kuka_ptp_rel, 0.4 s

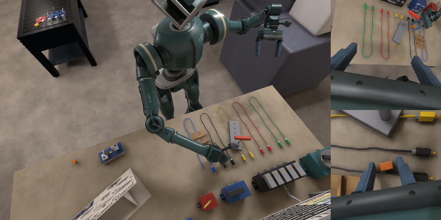R joints 64 26 -76 61 -84 66 -67, 567 -103 20, 0 49 -87, 100 3 1, 42. L joints -11 60 53 133 -80 91 11, 343 339 321, 58 -45 -68, -42 -88 23, 110. Torso joints 483. Base. Camera 667 -466 1025, -45 22 -87, 56 83 -7

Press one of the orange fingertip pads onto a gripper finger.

R: PTP_REL {A1 0.02, A2 -0.17, A3 0.02, A4 -0.35, A5 0.10, A6 0.17, A7 -0.47}
R: GRIP(0.3)
